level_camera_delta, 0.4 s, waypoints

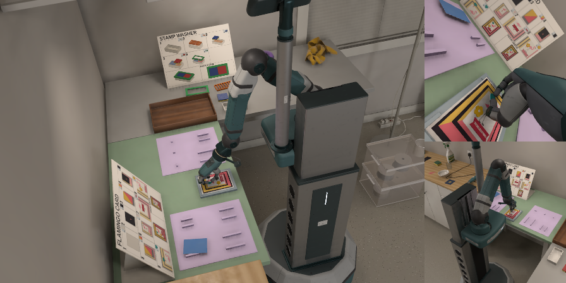R -131 1340 1227, -4 100 7, -92 -2 -38, 2, tips 18 33 107, 18 58 108, 7 43 69. Base. Camera 1360, -6 67 74, 100 9 0

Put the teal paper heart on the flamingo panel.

R500503499500500500498t500502499i500497498m500500500 B500500500
